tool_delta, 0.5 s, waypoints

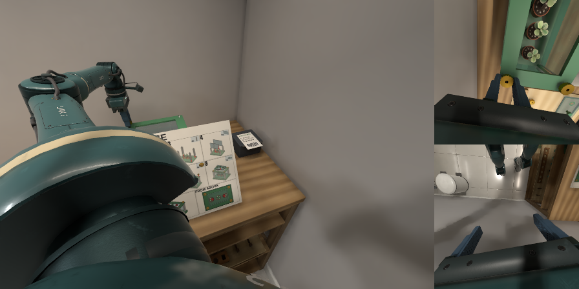R 315 158 -4, 0 100 0, -61 0 80, 110. L -389 369 625, 0 100 0, 28 0 -96, 25. Base. Head 53 38. Camera 541, 0 62 78, 100 0 0

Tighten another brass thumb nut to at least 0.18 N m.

L500499500500500627475 B500500500
